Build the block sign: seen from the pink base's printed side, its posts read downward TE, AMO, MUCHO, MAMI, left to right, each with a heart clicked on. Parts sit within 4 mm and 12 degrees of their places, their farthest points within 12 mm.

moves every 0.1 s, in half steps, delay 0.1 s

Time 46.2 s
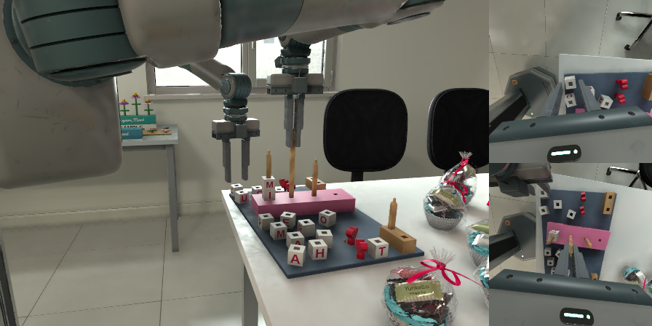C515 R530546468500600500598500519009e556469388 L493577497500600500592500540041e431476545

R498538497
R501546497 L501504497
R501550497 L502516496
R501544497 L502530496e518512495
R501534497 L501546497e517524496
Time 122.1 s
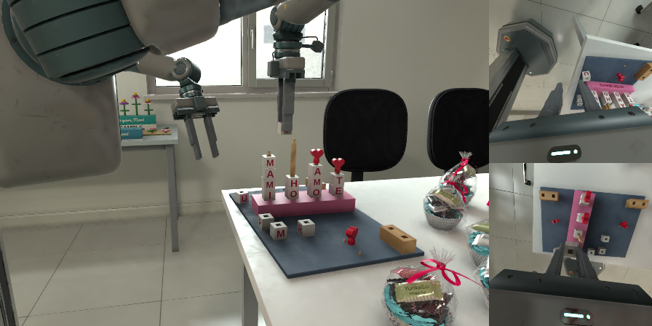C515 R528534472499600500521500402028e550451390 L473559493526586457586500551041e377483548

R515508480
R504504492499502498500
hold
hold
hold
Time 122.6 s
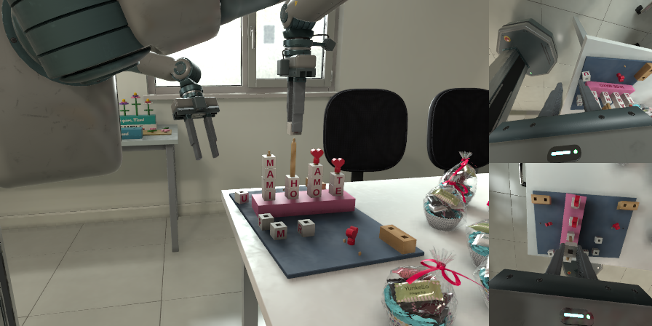C515 R530535469499600499520499402028e551451388 L473559493526586457586500551041e377483548

R501508497501500502500 L510498493
R502516496502500503500 L521502488
R502526496 L543514478
R502534496 L563530468e591494512
R499546496 L580544462500498500500
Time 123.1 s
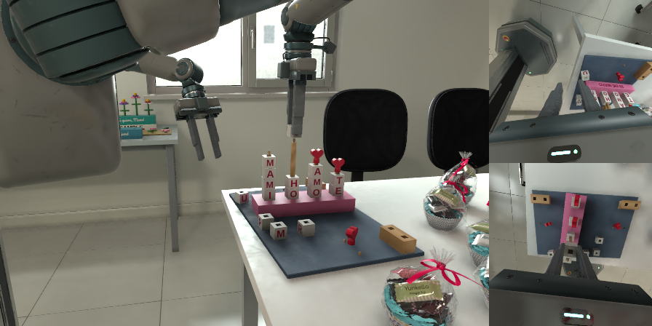C515 R531538469498600499519500402028e552454388 L477560491526587457586500551041e385482549

R498558497 L586554460
R498580497e504542517 L584560459
R496594498 L576558462
R496594498 L557550470
R496578498 L538536478
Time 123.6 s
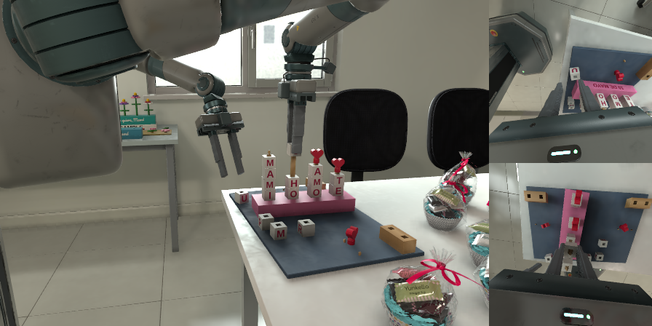C515 R531553469498600499519500402028e553462391 L494572484526587457585501552041e407485550

R498554497 L519520489
R498532497 L508508494
R499516496
R501506497500500500513
hold
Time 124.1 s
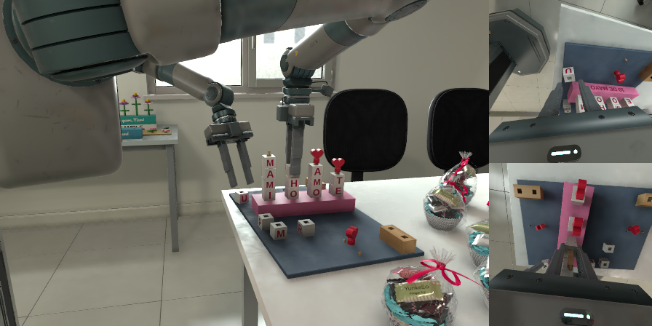C515 R530563468498600500519500402028e554467392 L498576482526587457585500552041e411487549

hold
hold
R498494497
R498480497
R498458497
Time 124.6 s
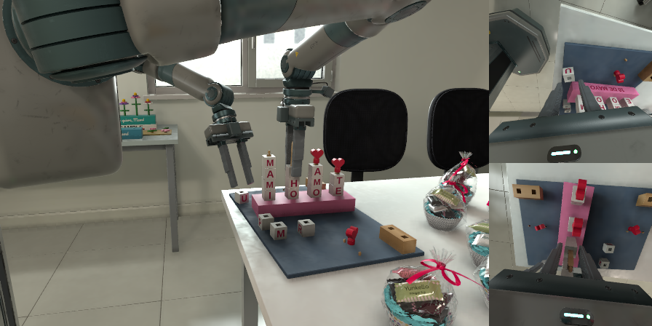C515 R530563468498600499519500402041e554466392 L498576482526586457585500552041e411487549

R493424493
R484398487500498500500
R462394470500496500500
R445412448
R435456421500494500500
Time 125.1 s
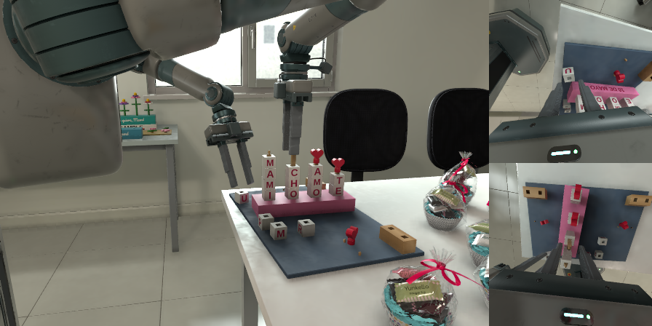C515 R527547466498600500521500402041e553458389 L498576482526586457585500552041e411487549

R440502398
R454544388500494500500
R471572384500494500500e527518445
R487592390500494500500e530534448
R494602397500494500500e530548452
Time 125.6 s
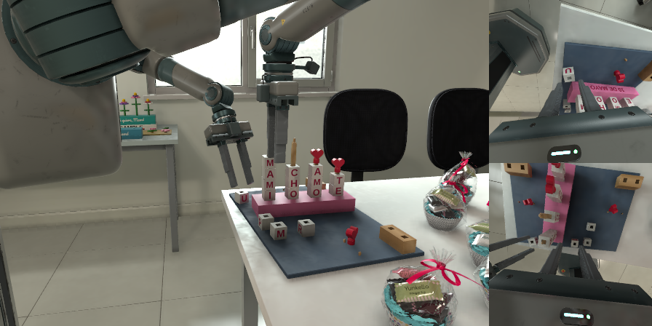C515 R517553444499600500525500403041e558454375 L498576482526586457585500552041e411487549

R502610411500494500500
R505612426
R505598448499496498500
R502576467
R501546484
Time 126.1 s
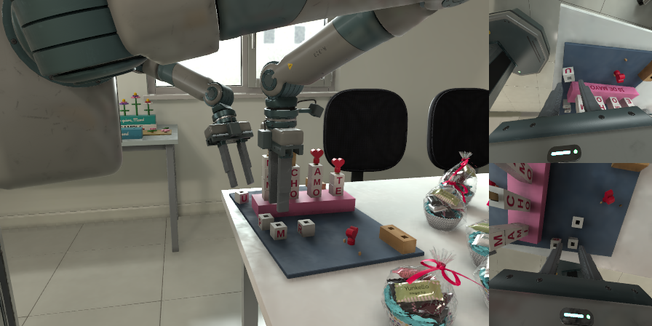C515 R518574430500600500528500404041e563467370 L498576482526587457585500552041e411487549

hold
hold
hold
hold
L499510496
L497524495
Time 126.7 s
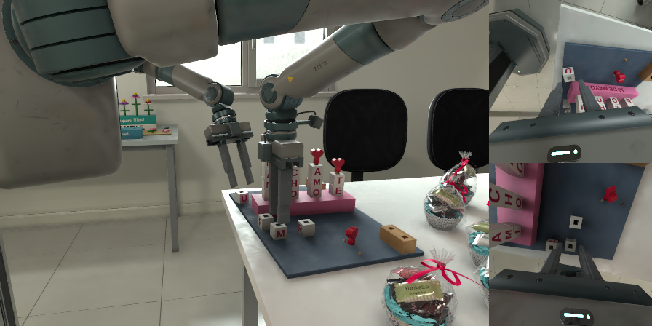C515 R518577429500600500528500404041e563469370 L498576482526586457585500552041e411487549

L497544495e519516496
L498556497e518522497
L499548498
L499530498
R498498497 L499512498
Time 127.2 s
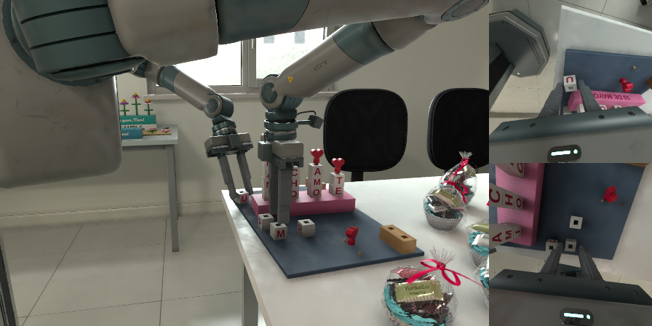C515 R518577429500600500528500404041e563469370 L498585482526586457585500552041e413491549

hold
hold
L501498497501500502460
hold
hold
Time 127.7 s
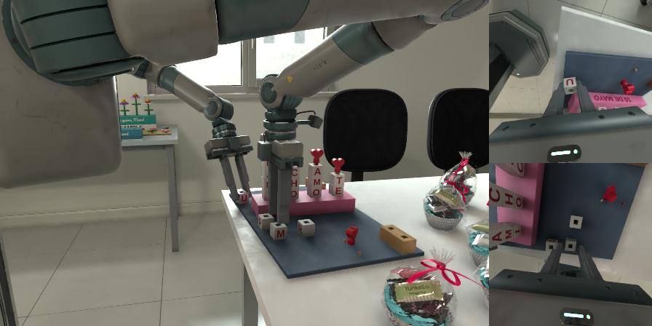C515 R518577429500600500528500404041e563469370 L498586482526587457585500552028e414491549

hold
L498496497
L498482497
L499464496
L504432495500504500500
L508404494500510500500
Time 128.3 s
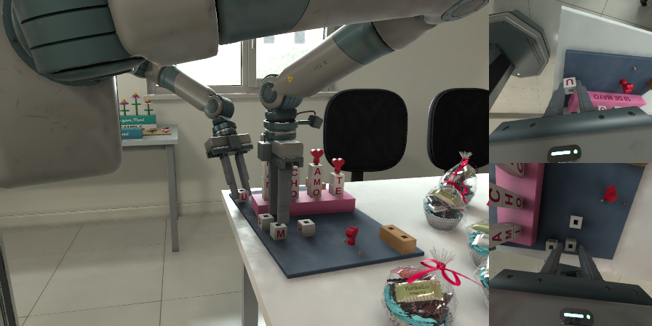C515 R518577429500600500528500404041e563469370 L498583482526587457585500552028e413489549

L516384489500516500500e509446499
L525374483501520502500e530438494
L539374476501522502500
L549376473501522502500
L562384470500522500500
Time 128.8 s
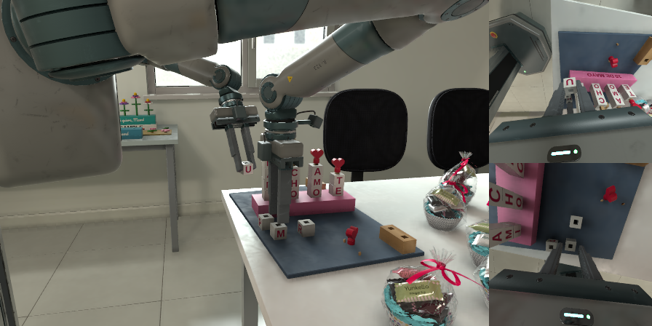C515 R518577429500600500528500404041e563469370 L502562480521587456590500543028e416479549

L571390466498522501500e584454474
L582400460498522501500e600458465
L590410457498522501500e604460460
L593426455500520500500
L591444456499518498500
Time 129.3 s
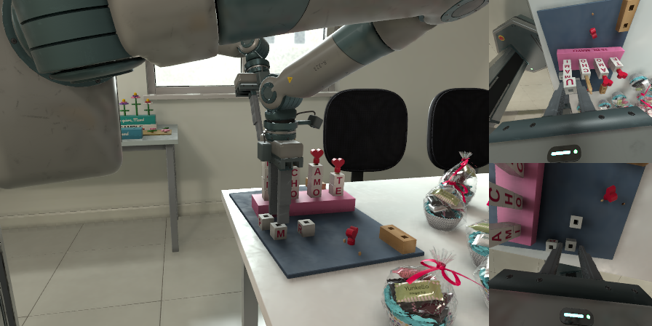C515 R518577429500600500528500404041e563469370 L519538473512587452596502527028e437468541

L573474464499512498500
L549500476
L524510486
L508508494
hold
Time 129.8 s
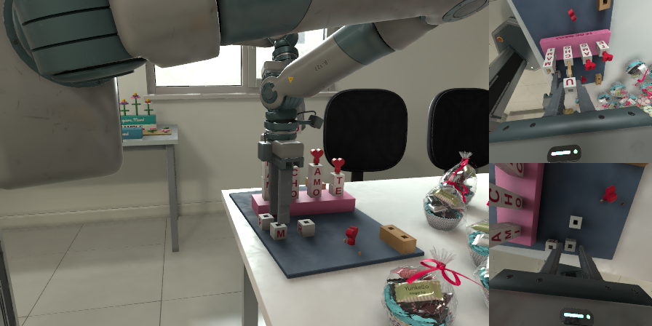C515 R518577429500600500528500404041e563469370 L531535467509587451598502520028e448469537

hold
hold
hold
L499504498
L499510498498500501500
L499518498
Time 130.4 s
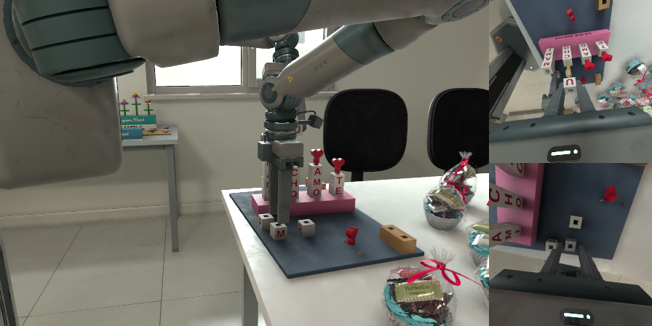C515 R518577429500600500528500404041e563469370 L531536467509587451598501520028e448469537

R499500498 L499526498
R499510498 L499534498e504514499
R499522498 L496544498
R499540498e503528508 L496558498
R499548498e502536511 L496570498
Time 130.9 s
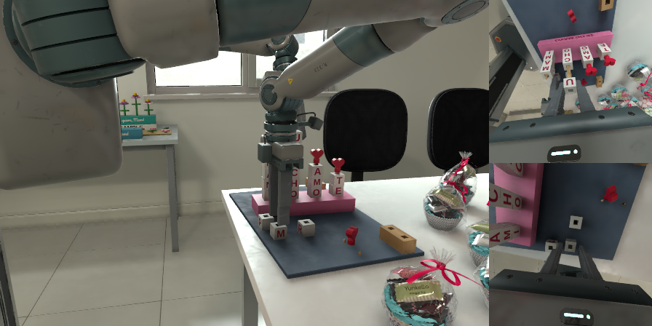C515 R518578429500600500528500404041e563470370 L531541467509586450598502520028e449472537

R499542498e503532508 L499570498
R499528498500500500460e502520506 L499558498
Re501512502 L499540498
L496524498
R498498497 L498512497
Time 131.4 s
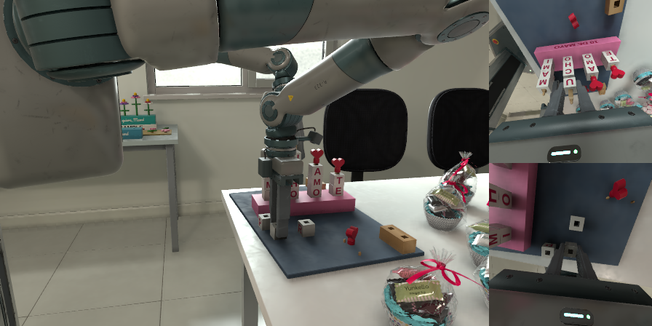C515 R518586429500600500528500404028e564475372 L531555467509586450598502520028e450479537

R498494497 L499504498500500500513
R498482497
R500464500 L499498498
R503434508 L498482497
R504410517500502500500e493436493 L497464499
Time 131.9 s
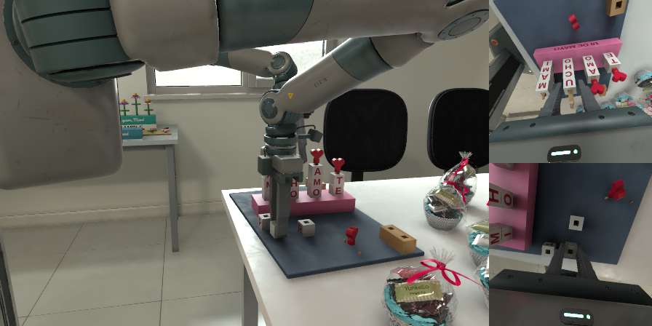C515 R518582429500600500528500404028e564472371 L531556467509586450598502520041e450479537

R508390533500504500500e488422496 L496450512
R512384545500506500500e483424504 L496450532
R517386559500506500500e481434511 L495470567
R519388570500506500500e478442520 L498496596
R522394577500506500500e476452529 L503532607
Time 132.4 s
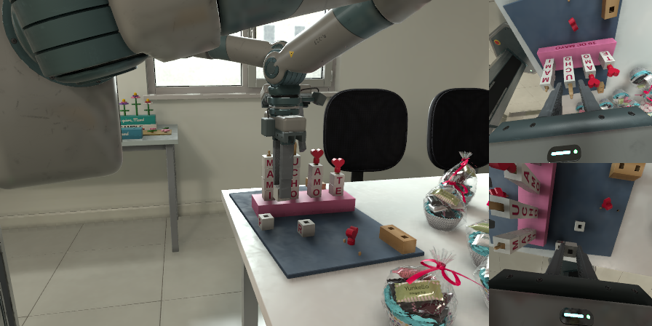C515 R521561438500600500525500403028e560457372 L530548474509586450598502520041e445476539

R524398583500506500500e475458534 L511556600500500500490
R526404587500506500500e472464541 L514560570
R528408590502506499500 L516548540
R528418590 L511528516
R527432588502504499500
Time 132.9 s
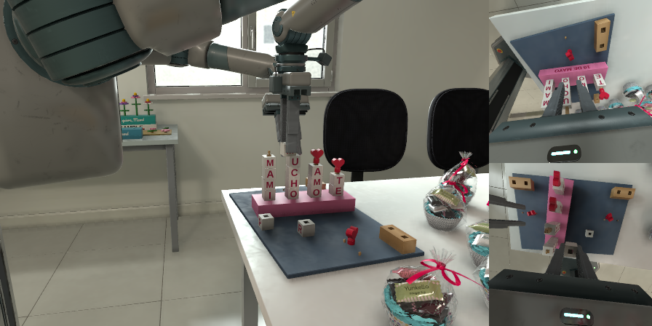C515 R526541456500600499521499402028e554449380 L532558490508586449598502520031e445483540

R520462571 L502502499
R514488551
R508504526502502499500
hold
hold
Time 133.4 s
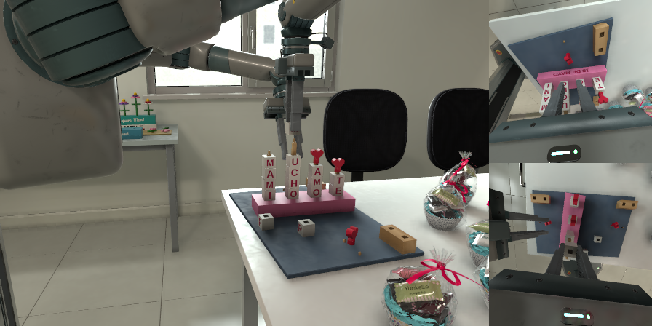C515 R530535468500600500519500402028e551449388 L533559491509586450598502520031e445484540

hold
hold
hold
R504508499499500503500
R507516500499500506500
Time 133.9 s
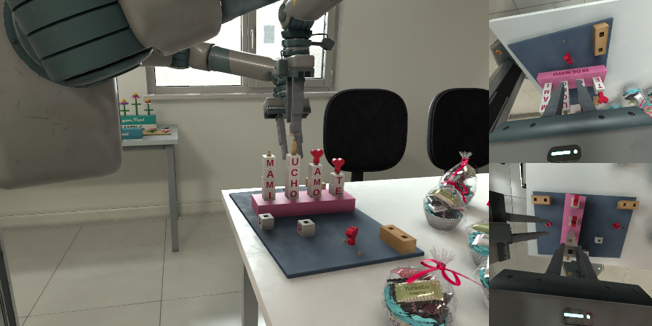C515 R530536468500600500519500402028e551450388 L533559491509586450598502520031e445484540

R507528500
R503536498
R499548498
R498554497
R498546497
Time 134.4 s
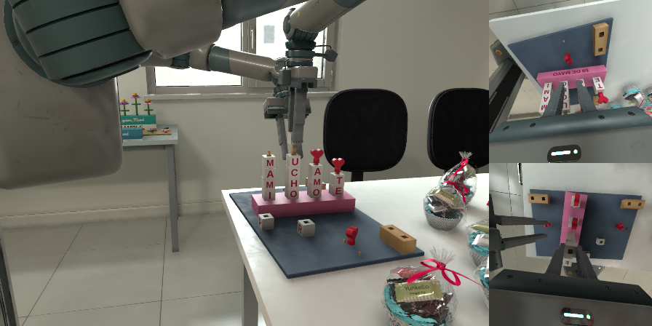C515 R531544469498600499519500402028e552455389 L533559491509586450598502520031e445484540

R498534497
R498518497
R498508497500498500513
hold
R499496498
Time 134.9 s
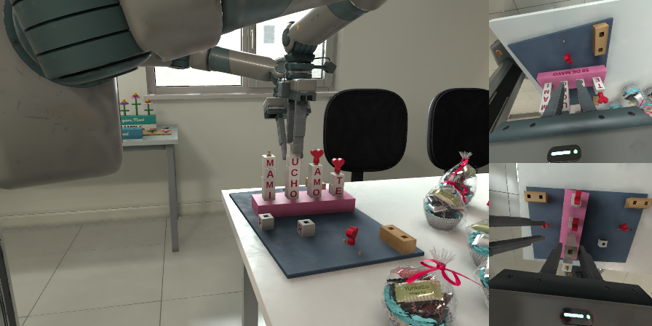C515 R531549469498600499519500402041e553458389 L533559491509586450598502520031e445484540

R501482497 L499504498507494503500
R499464496 L498512501515490507500
R504440488500498500500 L498520504522482511500
R510426476502492499500 L496528505529478514500
R525438449502484499500 L497532507533474516500
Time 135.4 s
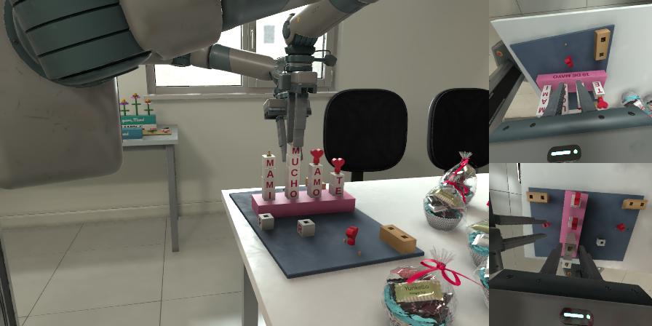C515 R531541468498600499521500402041e553454387 L533562492508591459596505529031e447480539

R539464422502476499500 L497534507533472516500e542460473
R551500402500470500500 L498534508535472515500e547466470
R556528391500466500489 L498532508535472512500e548464467
R556550391500464500500 L498532508535472512500
R553562393500462500500e538540403 L497532509534472511500
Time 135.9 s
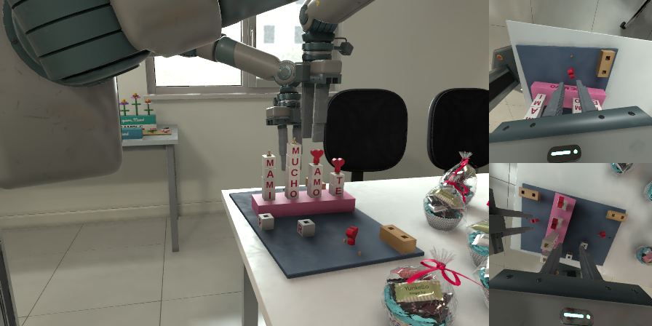C515 R541541449498600500540501409030e560454368 L533569494503599483587505548031e455473533

R550572397501462497500 L496530508530474508500
R548580401501462497500 L497528507526478506500
R544588409501464497500 L498520504517486503500
R543594414500464500500
R537600426500466500500
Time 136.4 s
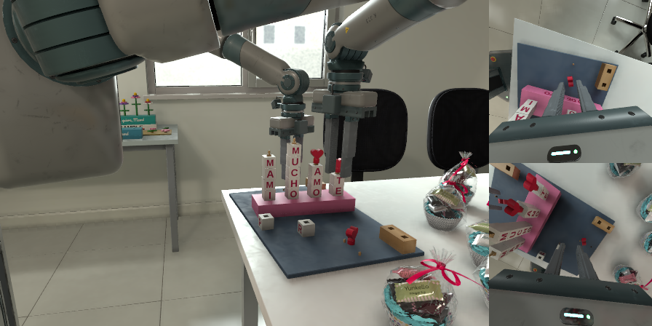C515 R552557430499600500563501422030e566464350 L532575495500600500580500560031e463470528

R530600438500468500500 L497498499
R519586458501476497500e508548473
R511568473501484497500
R504540488
hold
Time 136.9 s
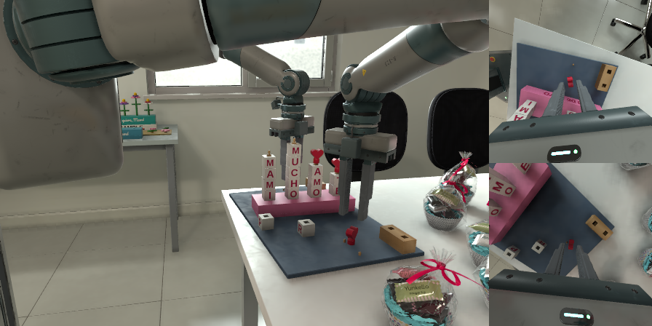C515 R556575421500600500575500434030e568474343 L532575495500600500580500560031e463470528

R500504500500500500500
hold
R497498499
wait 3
R497498502 L497498499
L496500501
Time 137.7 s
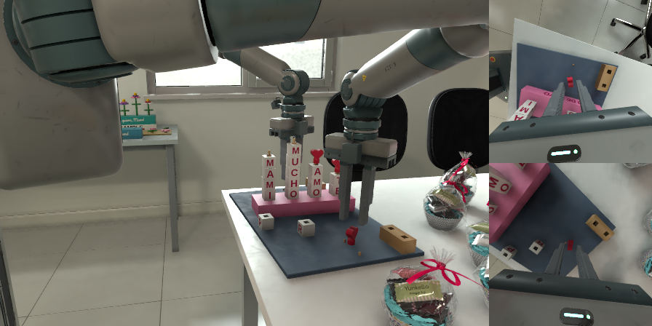C515 R556575421500600500575500434030e568475343 L532575495500600500580500560031e463470528

hold
R497498499
hold
hold
L499512498
L501528497
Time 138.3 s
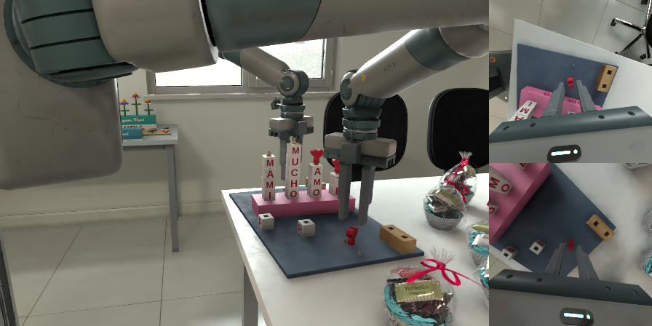C515 R556575421500600500575500434030e568475344 L532575495500600500580500560031e462470528

L499546496
L499552498
L497540499
L497524499502498499500e508512494
hold
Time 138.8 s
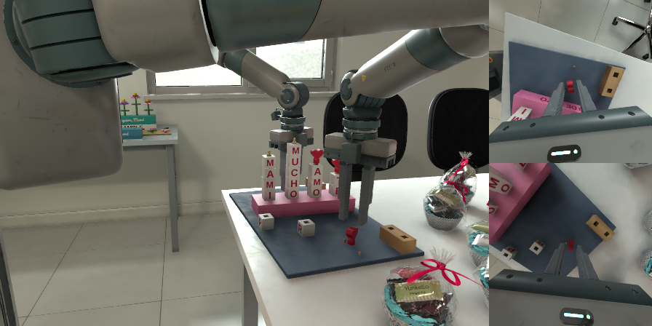C515 R556575422500600500575500434030e568475344 L532584495500600500580500560031e464476527

L499502498
hold
L498498501500500500469
hold
L497498499
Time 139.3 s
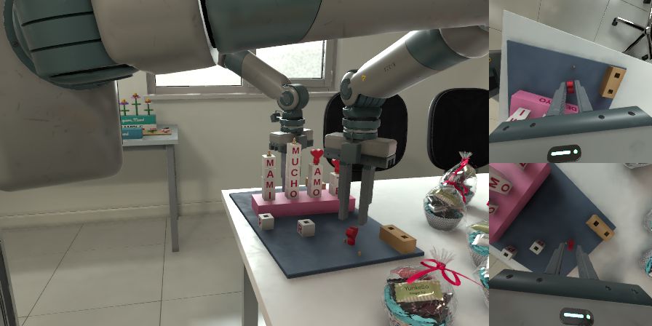C515 R556575421500600500575500434030e568475344 L532585495500600500579500561013e465475527

hold
L499496498
L499480498
L499462498500498500500
L494436495500488500500
L489420488500476500500
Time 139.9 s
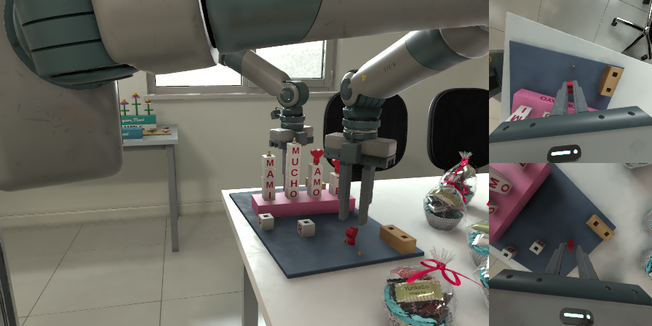C515 R556575422500600500575500434030e568475344 L532580495500600500578500562013e464473527

L485414479500464500500e491444497
L480420468500456500500e493440493
L476426461498452501500
L473432458498452501500
L471432454498450501500
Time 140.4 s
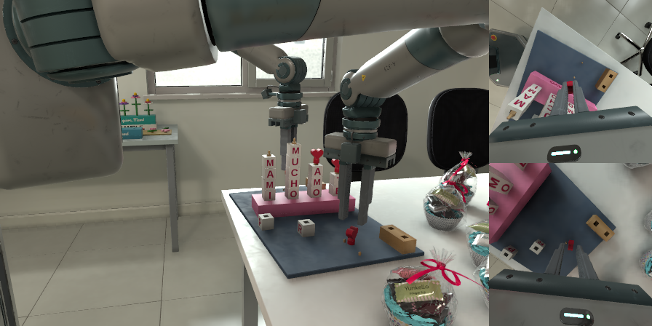C515 R556575421500600500575500434030e568474344 L529564489501600500557500582013e461461527

L470434453501450502500
L470434453501450502500
L469436451500452500500e495446482
L469436451498452501500
L469438451498450501500
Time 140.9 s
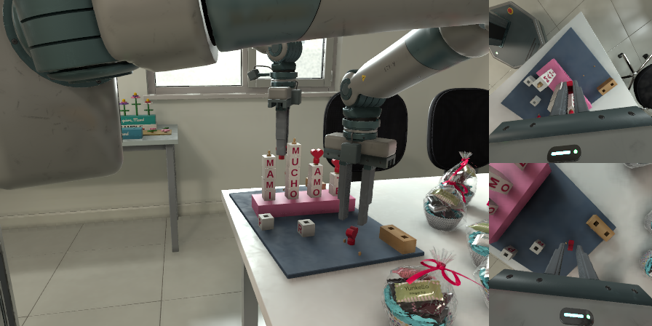C515 R556575421500600500575500434030e568475344 L523551479500600501525499597013e459449524

L468438449498450501500
L466440448500450500500
L465446446500452500500
L466458448500456500500e500452471
L474484459500466500500
